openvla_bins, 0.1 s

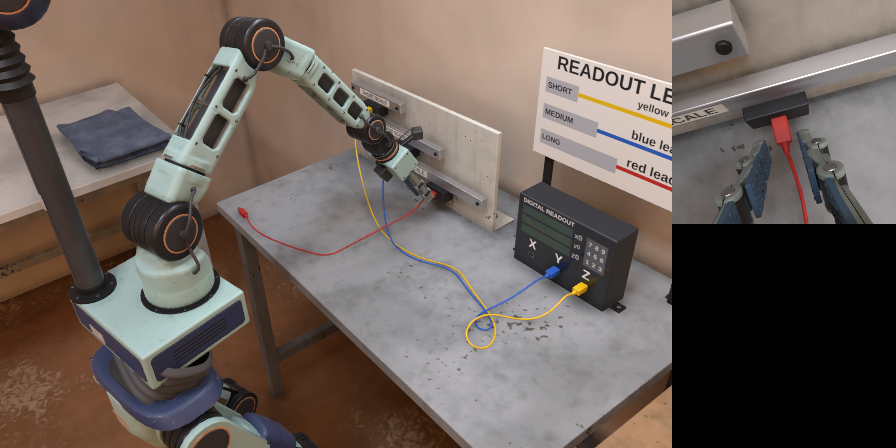R 214 -82 1583, 53 47 70, 56 43 -71, 30. Base. Camera 919, -8 -82 -56

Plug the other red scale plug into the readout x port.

117 121 120 127 123 126 56 128 128 128
